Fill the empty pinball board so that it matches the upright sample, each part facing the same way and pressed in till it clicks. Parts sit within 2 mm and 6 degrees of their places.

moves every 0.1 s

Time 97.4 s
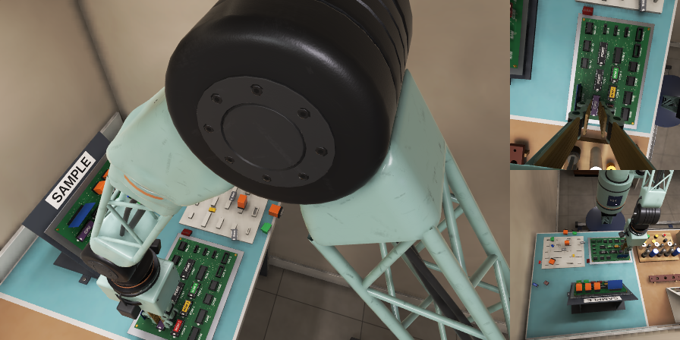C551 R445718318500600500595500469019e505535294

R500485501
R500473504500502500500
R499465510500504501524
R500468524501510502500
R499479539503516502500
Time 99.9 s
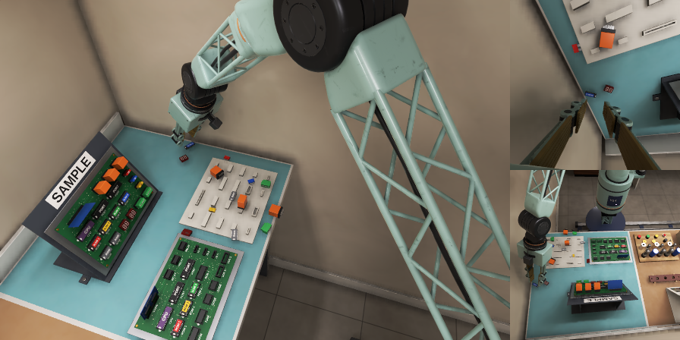C551 R445709456469589535428502430043e524555354

R500523524502509506500
R500515510502504503500
R500507503
hold
hold
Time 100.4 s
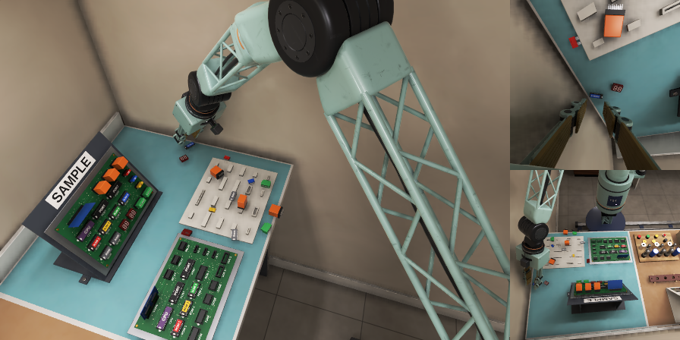C551 R444715461467587538424500434043e523561359

hold
hold
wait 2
R501506499
R501512499
R501515500
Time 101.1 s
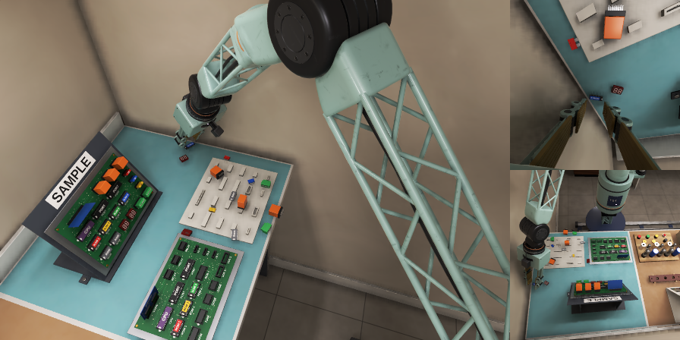C551 R445717460467587538425500434043e522562359

R501513500
R501508500
R500505500
hold
hold
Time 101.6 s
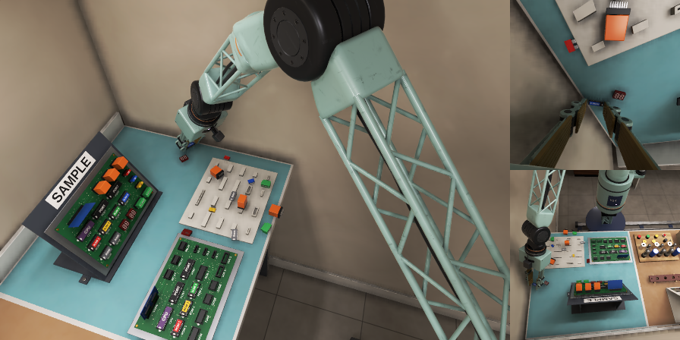C551 R445721460467587538425500434043e522564361

R500500500500501500490
hold
R500500500500500500500
hold
hold
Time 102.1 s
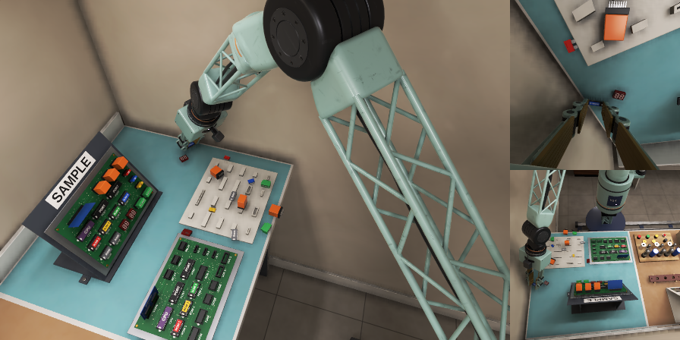C551 R445721460468587538424500435036e521564361

hold
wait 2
R499494499
R496489498500498500500
R486486495500494500500
R475491492499489500500
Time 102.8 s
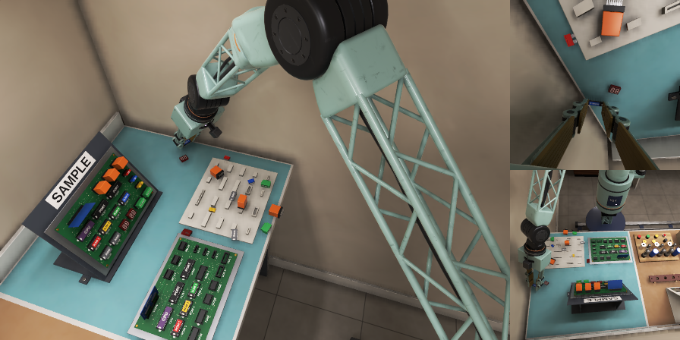C551 R441717459465587536428500430036e522563359

R465500489500485500500
R461509488500484500500
R469513490500488501500
R482509494500493502500
R493505498500496502500
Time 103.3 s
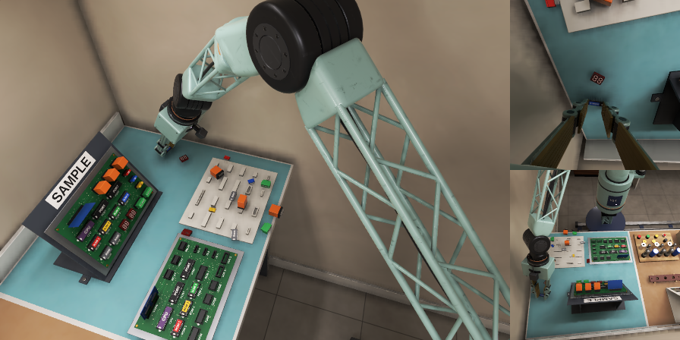C551 R426721454459587528444500417036e516569361

hold
hold
R500501500500500501505
R500501500
hold
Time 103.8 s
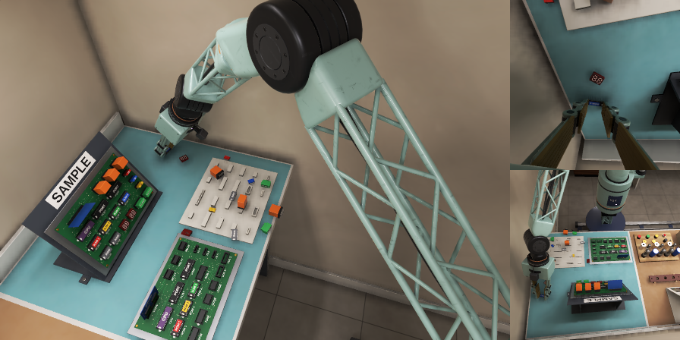C551 R426721454458586528445500417039e516569361

hold
R500499501
R500495501500500499500
R500490500500499499500
R500486499502494496500
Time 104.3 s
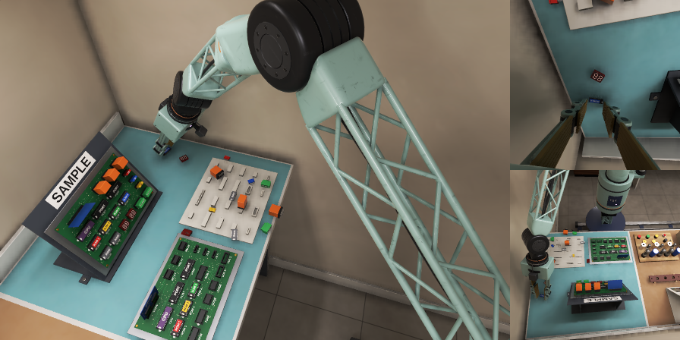C551 R426718454459587527446501416041e516568361

R500487500503487492482
R499492500505478487500
R499497501505471484500
R499500500505467482500
R499500501504466482500
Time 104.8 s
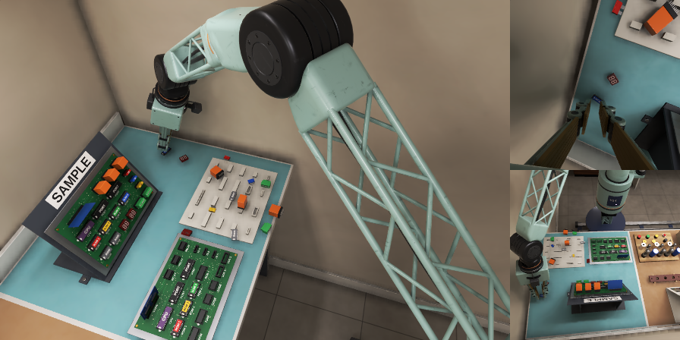C551 R426715455472594518495517402023e513571361

R499500500503465484500
R499500501502464485500
R499500500500464486500
R498501500499464486500
R499502501498466488500
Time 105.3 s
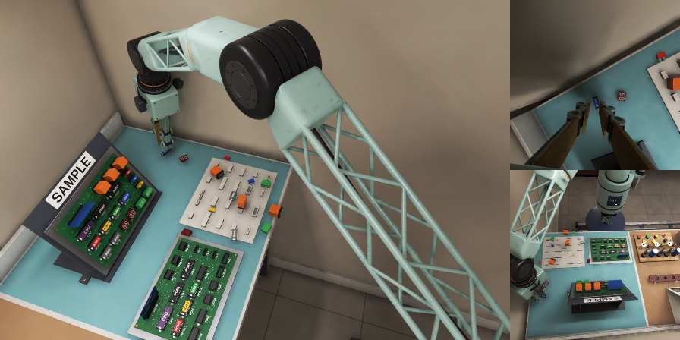C551 R426714455491599506563510423023e505585366

R499501500497470490500
R499502500497478493500
R498503499497486495500
R499502500499493498500
hold
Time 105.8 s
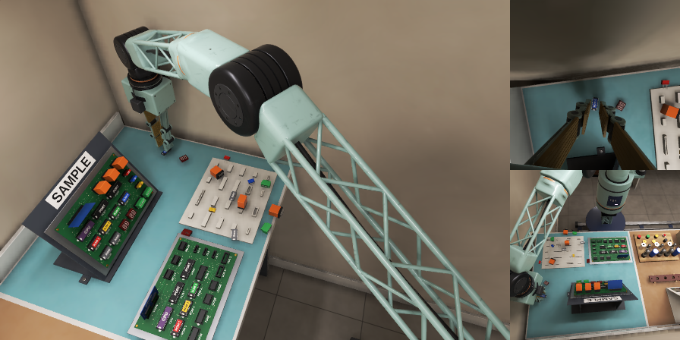C551 R425715455500600500584500445023e500598369

hold
hold
hold
hold
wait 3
R500506500
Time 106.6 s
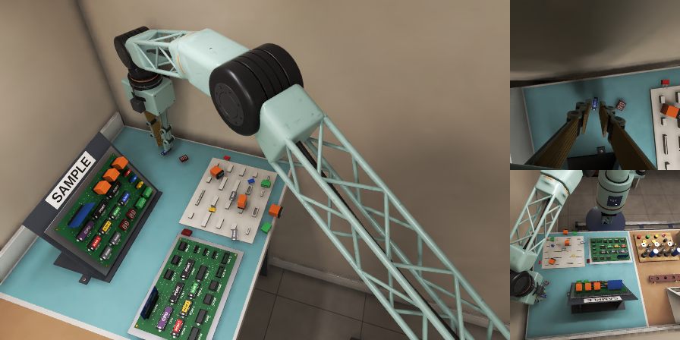C551 R425715455500600500583500445023e500597369

R500512500
R500515500
R500513500
R500509500500499500500
R500505500
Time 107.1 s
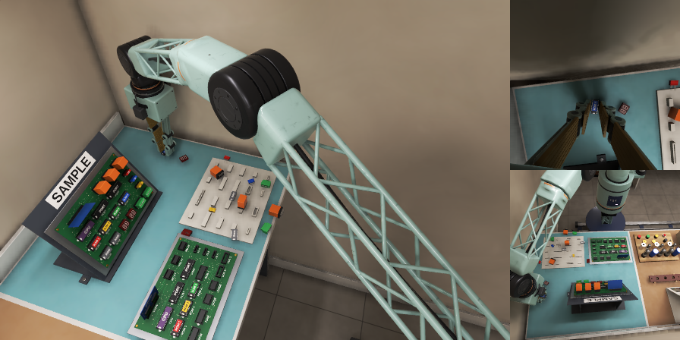C551 R425722455500600500584500445023e499600370

R500501500500500500500
R500500500500500500487
hold
hold
hold
hold
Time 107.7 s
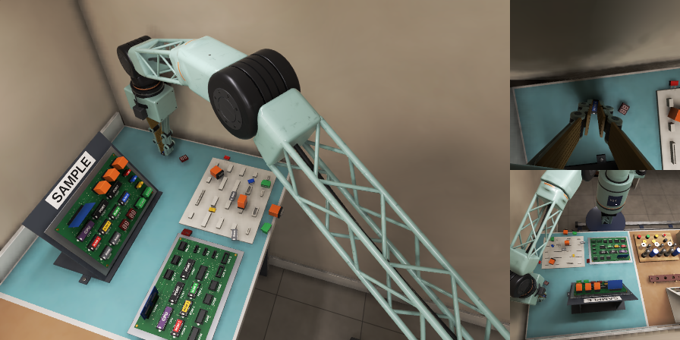C551 R425722455500600500584500445013e499600370

hold
hold
hold
R501494498
R502486495500500500504
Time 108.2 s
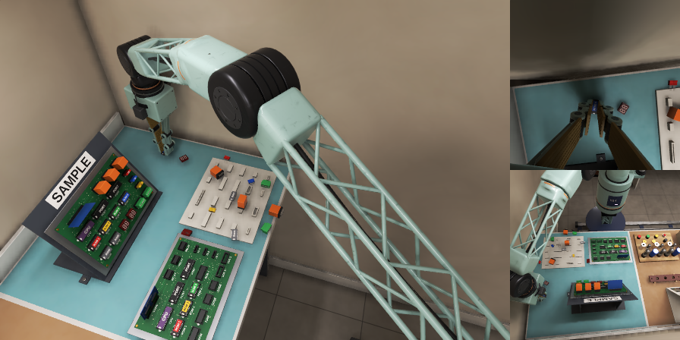C551 R426720454500600500584500445013e499600370

R505477485500499500500
R510476473
R516481459500497499500
R520490448499496499500
R521497442498496499500
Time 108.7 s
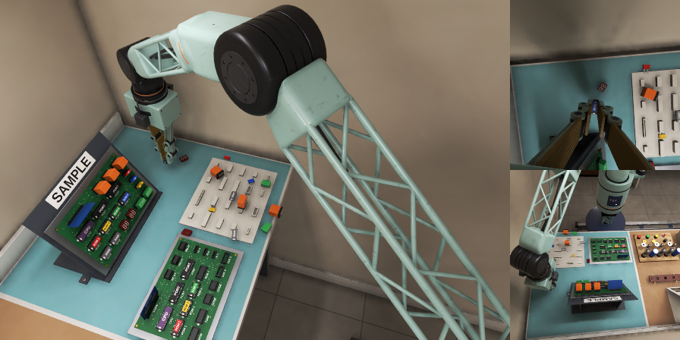C551 R433712434499600502586502449013e505576358

R522499441498496499500
R522499442498496498500
R522500441497496498500
R522500440497496498500
R522500441498496498500
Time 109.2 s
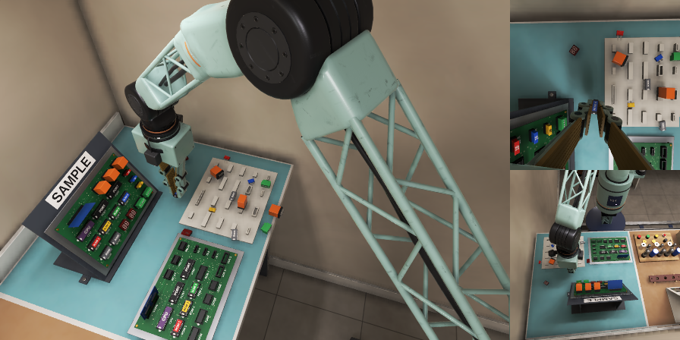C551 R445712402499600502590502456013e511553340

R522499441498496498500
R522500442497496498500
R522500441497496498500
R522500442497496498500
R522500441498496499500
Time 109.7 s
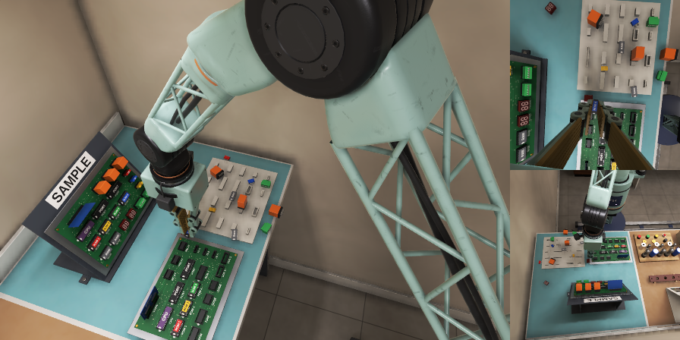C551 R456711370499600502593501463013e517539322

R521502443498496499500
R519506449498496499500
R515510458497496498500
R510511472
R505509485
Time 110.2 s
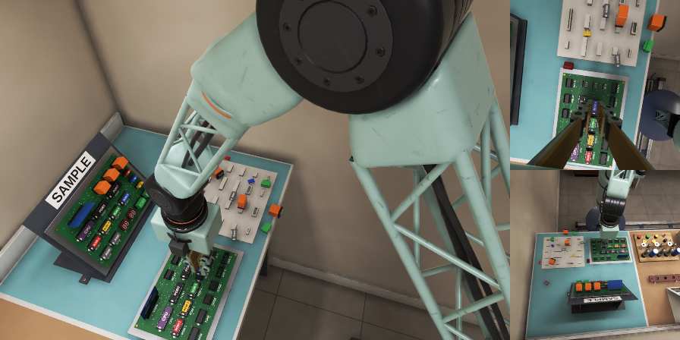C551 R464715347500600501595500469013e519532310

R501506495
hold
hold
hold
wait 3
R499501501
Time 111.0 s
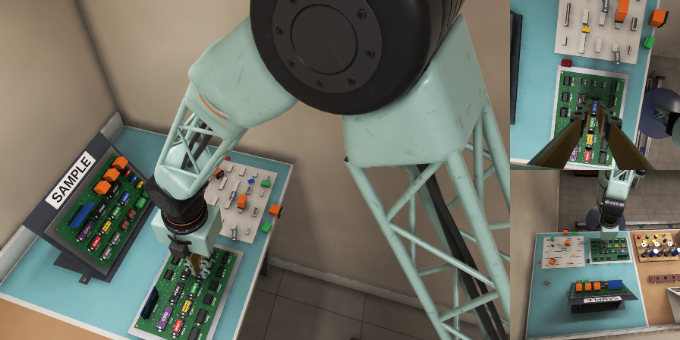C551 R464716346500600499595500469013e518533311

R499502501
R499503500
R500503500
R500502500
R500502500
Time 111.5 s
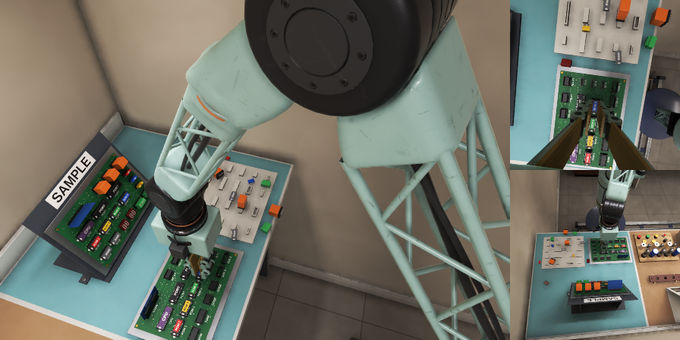C551 R464718347500600500595500469013e517533311

R500503500
R500504500
R500506500
R500508500
R500510500
R500511500
hold
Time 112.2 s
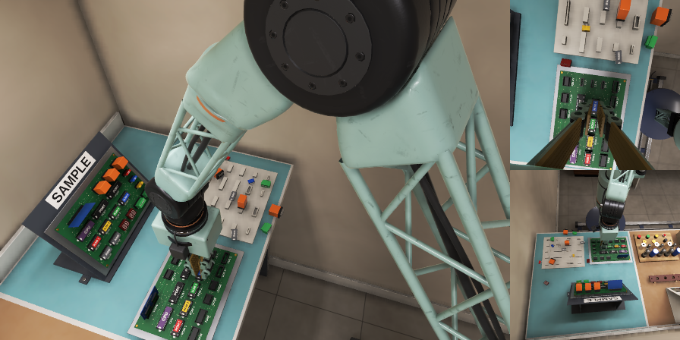C551 R464718347500600500595500469013e516534311

hold
R500506500
R500501500500499500510
R500500500500499500506
R500500500500500500500
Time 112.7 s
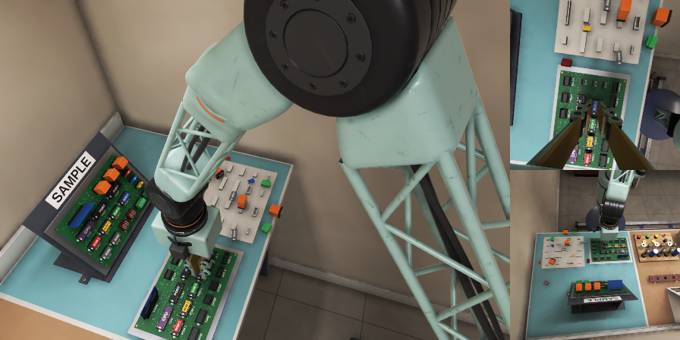C551 R464718347500600500595500469019e517534311

R500501500
R500499500
R501495501
R503490503501499500500
R508485511502497499500
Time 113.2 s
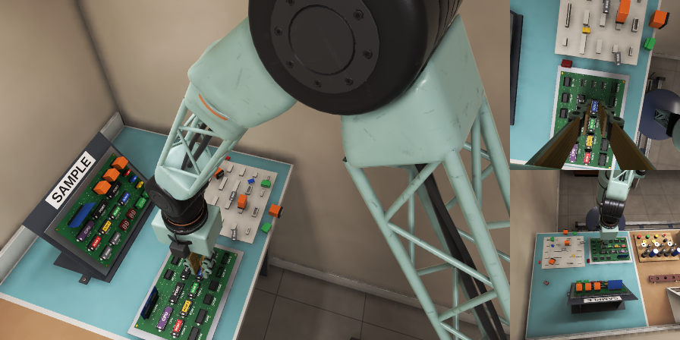C551 R465716347500600500595500470019e518532311

R515484521504494498503
R524491533506491497500
R529497541508489497500
R530502543509489496500
R528504538509490495500
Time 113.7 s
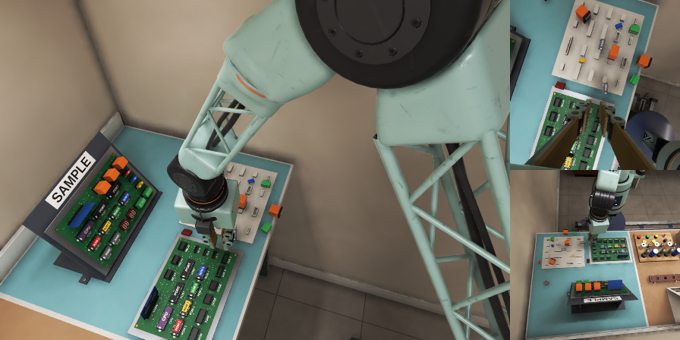C551 R478712365503599511599498486022e526530314

R520505528507493496500
R512504518505496497500
R506502508
R502501502502499498500
hold
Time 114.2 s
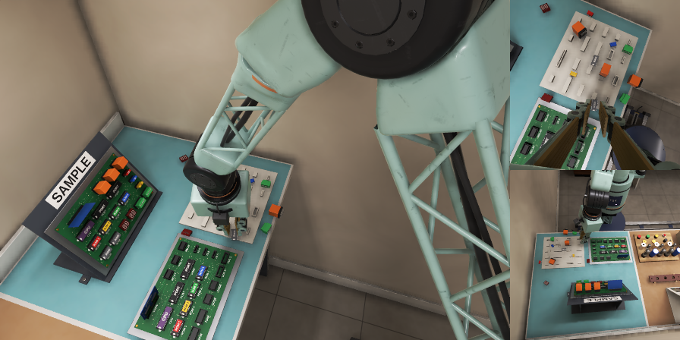C551 R484713373506598517600495493022e527530317

hold
hold
hold
hold
R500506499
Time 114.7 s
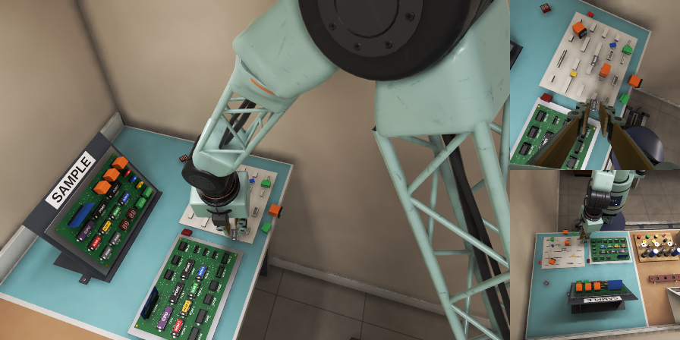C551 R484714373507598518600495494022e527531317

R500511499500500501500
R500514500
R501513500
R500509500
R500504500
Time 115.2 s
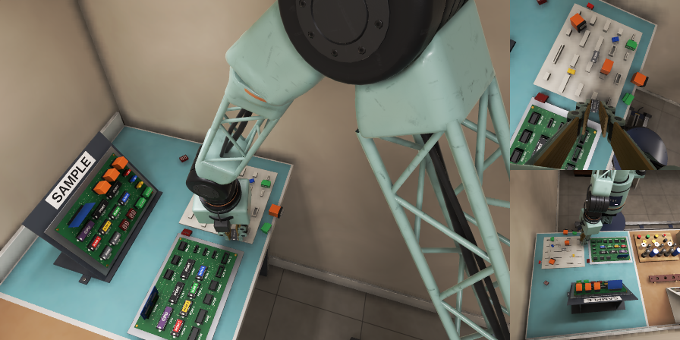C551 R484720373506598518600495494022e523534320

hold
hold
hold
R500500500500500500488
hold
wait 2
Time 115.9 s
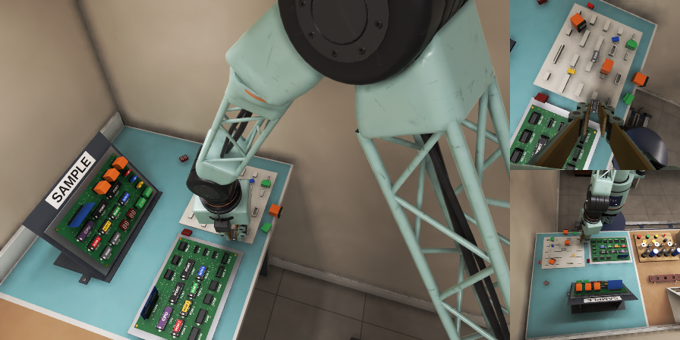C551 R484720373506598518600495494014e523534320

hold
hold
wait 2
R499494499
R499488496500500500504
R496482487499502501500
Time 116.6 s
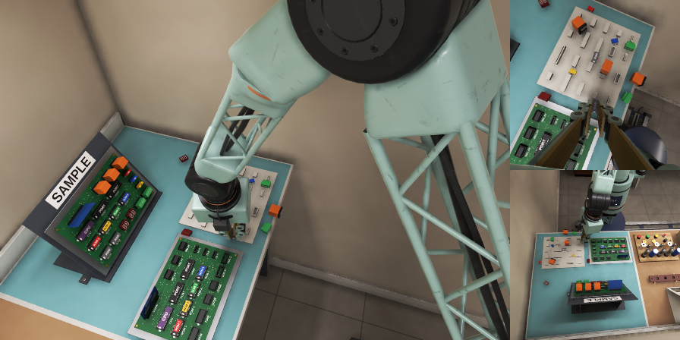C551 R484716372505598518600496493013e525532318

R492481475497503501500
R488486461496505501500
R484495450494507502500
R483500444493508503500
R483500442492507503500
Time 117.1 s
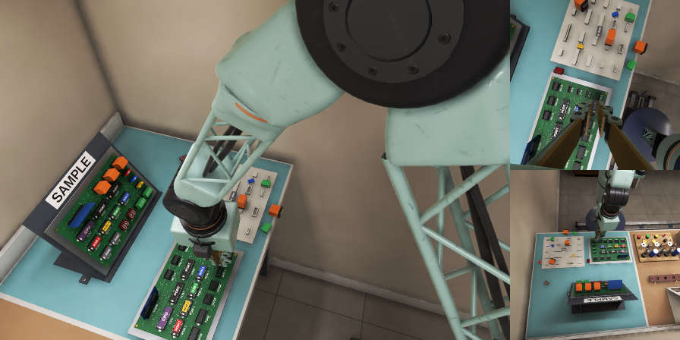C551 R476711348504599512598499482013e525527306

R482501442492507503500
R483503443492508502500
R485507449492507502500
R487511458493506502500
R492512473494504502500
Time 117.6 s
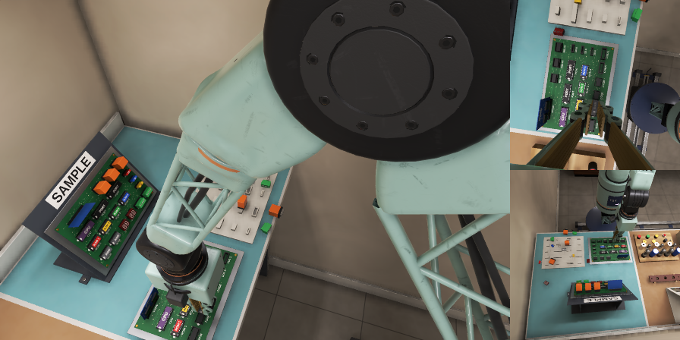C551 R467714321501600503595499470013e519527295

R496509485
R499505495
hold
hold
R500500500
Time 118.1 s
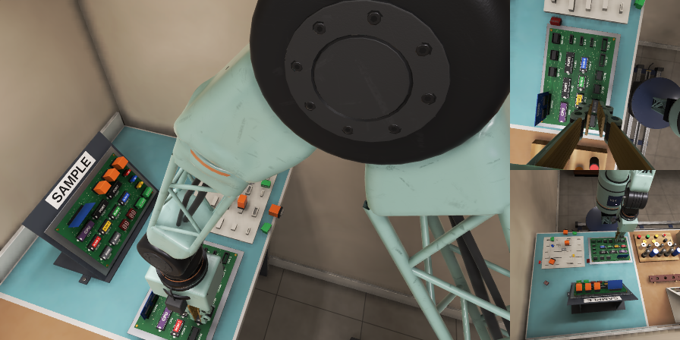C551 R466716319500600500595500469013e517528295

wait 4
R500501500
R500503500
R500503500
R500503500
R500502500
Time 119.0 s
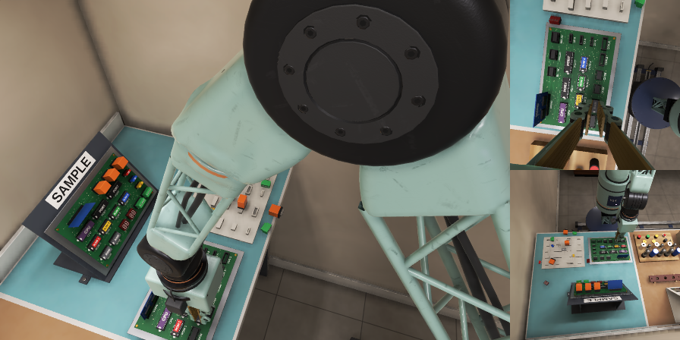C551 R466717319500600500595500469013e516528295

R500503500
R500503500
R500504500
R500506500
R500508500
R500509500
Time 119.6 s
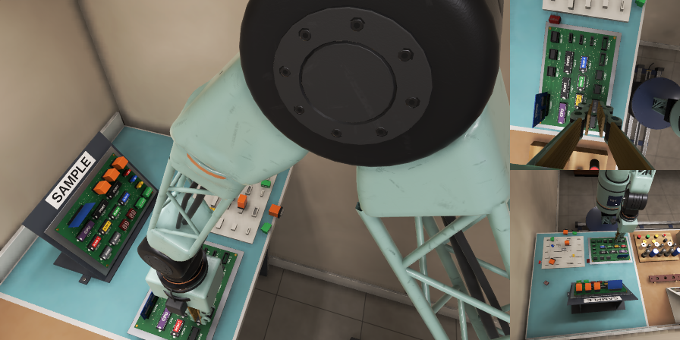C551 R466718319500600500595500469013e516529296

R500510500
hold
hold
R500505500
R500501500500500500510
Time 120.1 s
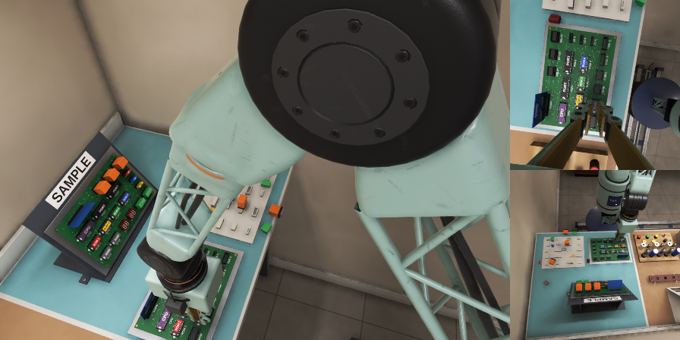C551 R466718319500600500595500469013e516529296

R500500500501500500506
hold
hold
R500500500
R500495501
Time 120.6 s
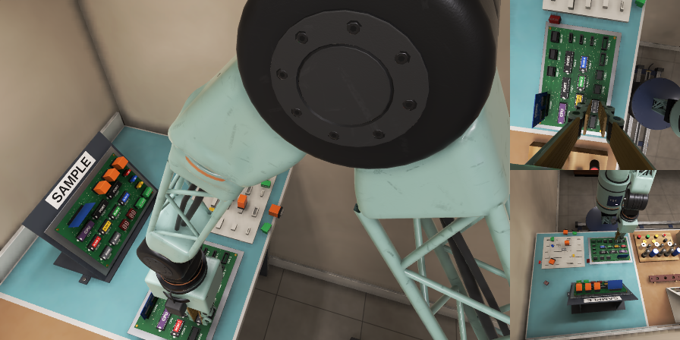C551 R466718319500600501595500469019e516529295

R499489505500501500500
R497485515500503500500
R494485527500504500507
R490491542500506500500
R488497553500508500500
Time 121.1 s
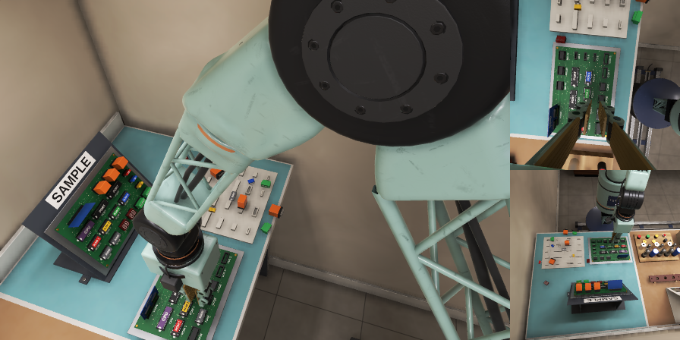C551 R464711330500600500593500463022e520528300

R488501558500509500500
R488500560501509500500
R487501561501509500500
R487501561502509500500
R486501561502509501500
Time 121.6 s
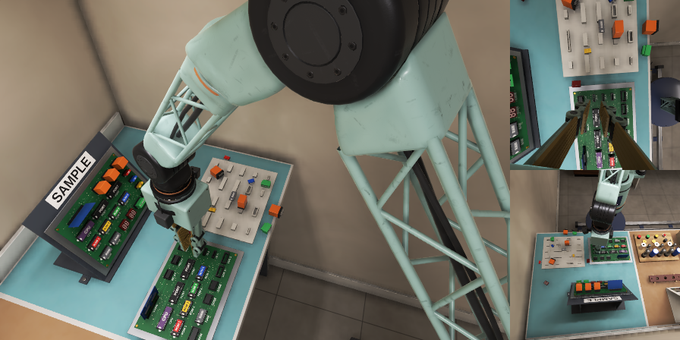C551 R457711363501600498586498448026e517536318

R487501560502508501500
R487501561503508501500
R486501561503509501500
R486501561503509501500
R486501561502509500500
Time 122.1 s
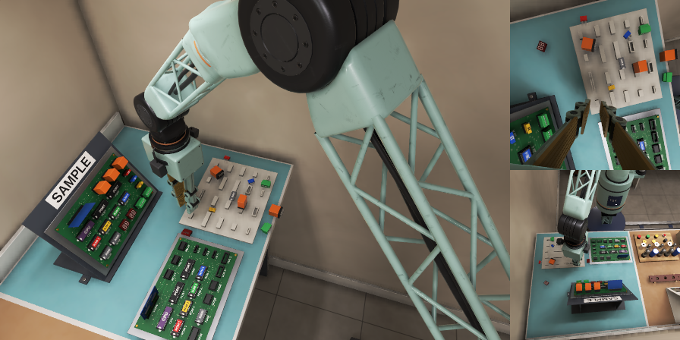C551 R451711396501600498576498435026e514549336

R487501561502509500500
R486501562503509501500
R486501561503509501500
R486502560503509501500
R487506556502508501500
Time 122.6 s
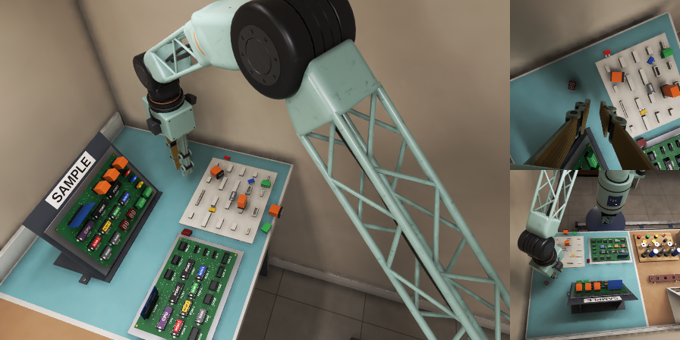C551 R444711429501600498564497423026e511567355

R489509549502507501500
R491510536503505502500
R494508522503503502500
R497503510503502501500
hold
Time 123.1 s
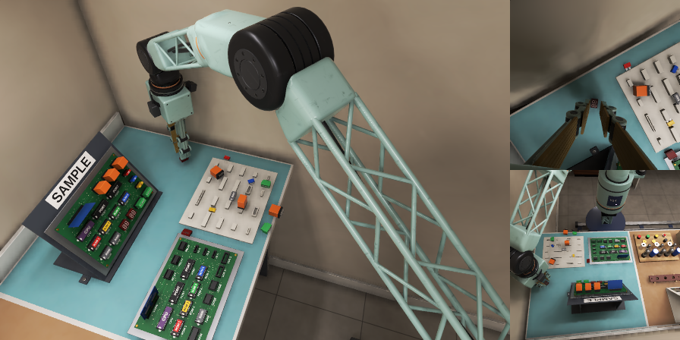C551 R441715446500600498557498418026e509580365

hold
hold
hold
R500500500
hold
hold
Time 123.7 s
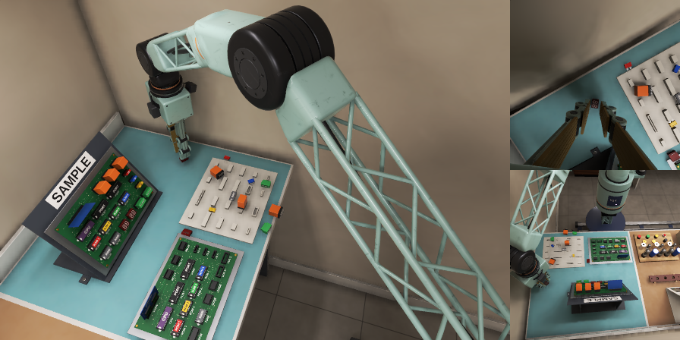C551 R441715446500600500557500418026e509579364

R500506500
R501512500500499500500
R501515500
R501513500
R500509501
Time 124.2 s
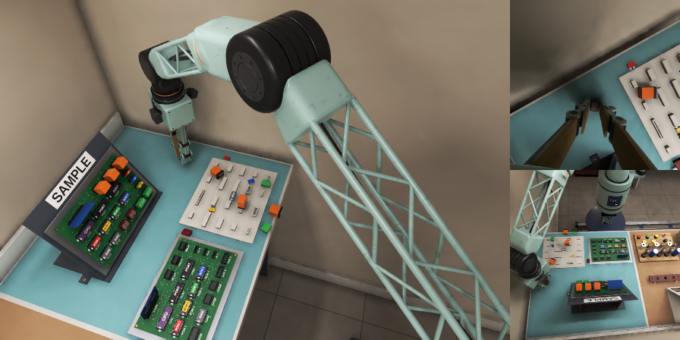C551 R441721446500600500557500418026e508582365

R500505500
hold
R500499500500500500489
hold
hold
hold
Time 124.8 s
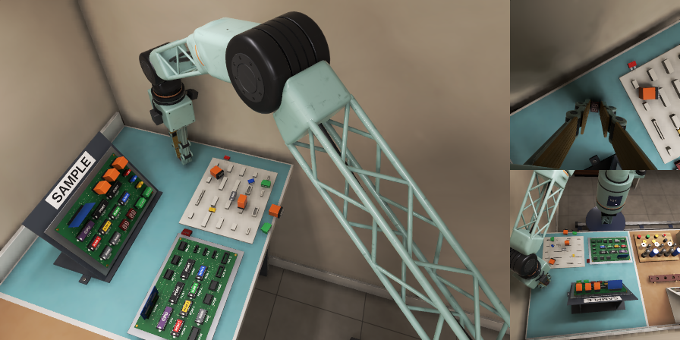C551 R441721446500600500557500418026e508582366

hold
hold
hold
hold
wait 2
R500494499
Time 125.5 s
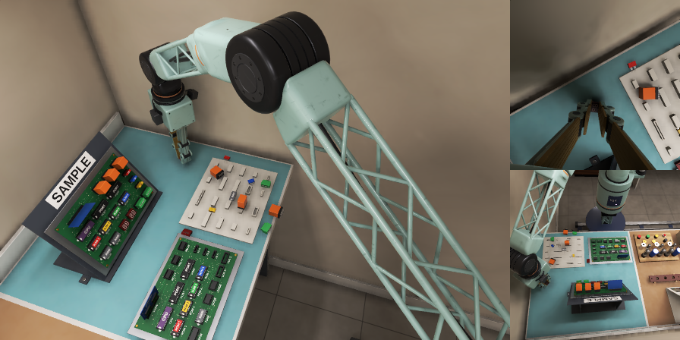C551 R441721446500600500557500418018e508582366

R501487496500499500490
R504479485500498500500
R508477473500496500500
R513482459500493500500
R516491449499491499500
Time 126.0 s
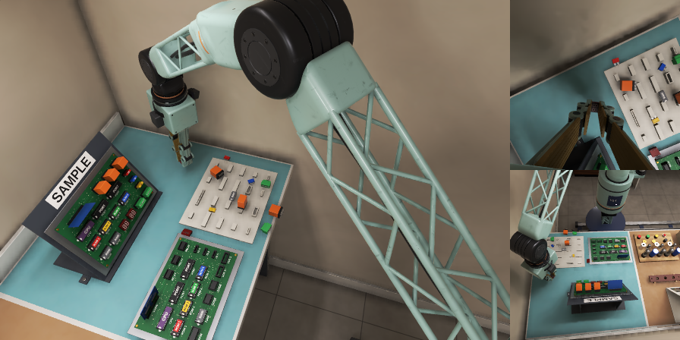C551 R445712432499600501564502423017e512568357

R517498442499490499500
R518499440498490498500
R519499440498490498500
R518500441497490498500
R518500441497490499500
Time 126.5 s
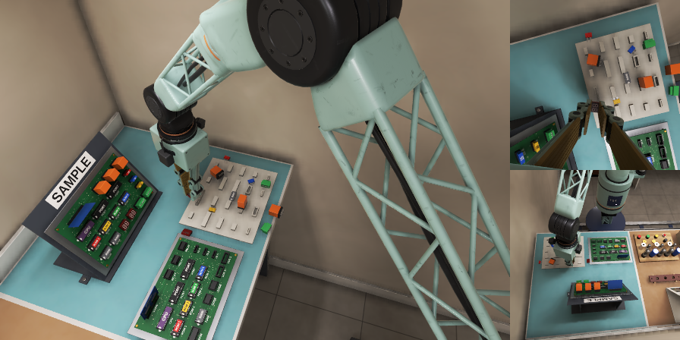C551 R455711400499600502577502437017e517548338

R518501441497490499500
R518500441498490499500
R517500441498490498500
R518500441497490498500
R518500441497490498500
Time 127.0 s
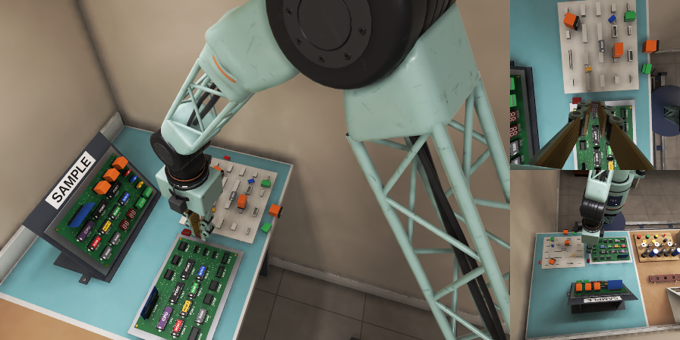C551 R464712368499600502588502452017e521535321

R518500441498489499500
R517502442498490499500
R516506449497491499500
R513510458497493499500
R508510473497495499500
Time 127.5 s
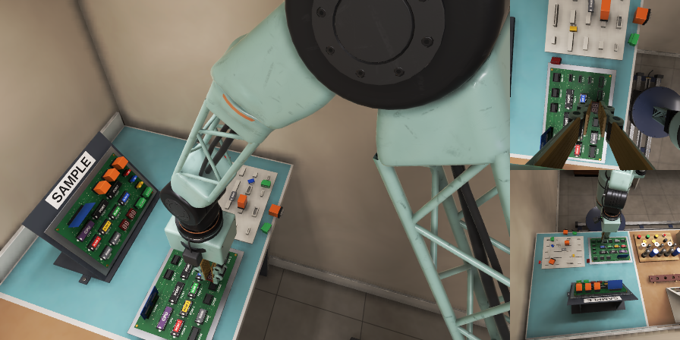C551 R472714340499600501594501467017e523528307

R504508486498497499500
R501505495
hold
hold
hold
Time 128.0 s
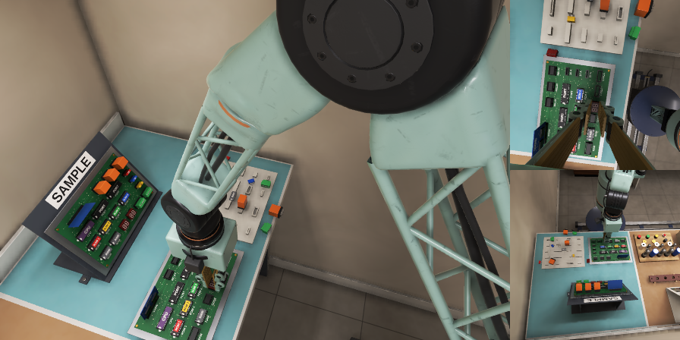C551 R473716338500600500595500469017e522529306

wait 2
R499501500
R499502500
R499503500
R500503500
R500503500
